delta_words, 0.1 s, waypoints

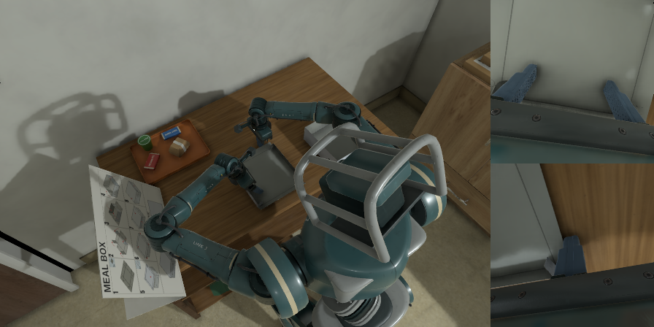R -21 1063 792, -1 100 0, -52 0 85, 0. L -56 1060 617, 36 91 21, 51 0 -86, 100. Base. Camera 1075, -6 83 55, 100 8 0

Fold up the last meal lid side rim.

R right 2 up 4 near 3 tipaway 0 L down 6 near 1 tipnear 1 open 1 B500500500
